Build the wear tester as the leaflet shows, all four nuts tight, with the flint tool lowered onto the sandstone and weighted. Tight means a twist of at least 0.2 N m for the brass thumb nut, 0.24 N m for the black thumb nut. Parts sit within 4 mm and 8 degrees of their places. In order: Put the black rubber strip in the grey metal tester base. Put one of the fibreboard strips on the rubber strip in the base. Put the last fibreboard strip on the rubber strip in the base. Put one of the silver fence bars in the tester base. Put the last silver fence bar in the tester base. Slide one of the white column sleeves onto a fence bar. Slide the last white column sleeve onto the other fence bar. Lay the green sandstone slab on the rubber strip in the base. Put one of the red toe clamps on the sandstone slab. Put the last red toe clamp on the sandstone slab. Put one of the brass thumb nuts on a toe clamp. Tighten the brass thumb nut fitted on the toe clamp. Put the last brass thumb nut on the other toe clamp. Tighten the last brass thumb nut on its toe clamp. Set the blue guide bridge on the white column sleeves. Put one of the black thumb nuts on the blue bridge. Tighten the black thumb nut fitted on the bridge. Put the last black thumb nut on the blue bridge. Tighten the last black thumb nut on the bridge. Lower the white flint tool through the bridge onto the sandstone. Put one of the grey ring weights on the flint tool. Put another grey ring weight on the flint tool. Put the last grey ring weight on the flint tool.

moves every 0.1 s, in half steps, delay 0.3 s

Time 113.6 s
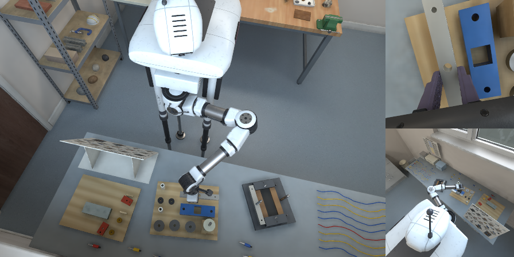C561 R517800319520598498491500400026e569717379

B501518500
hold
hold
hold
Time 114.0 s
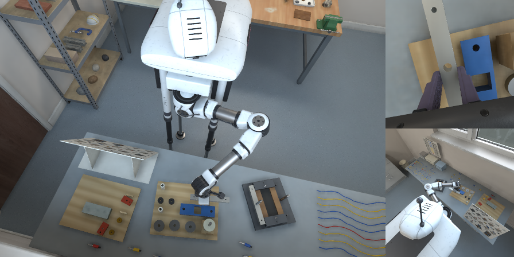C561 R530800316520598498491500400026e581717377

hold
hold
R500498500
hold
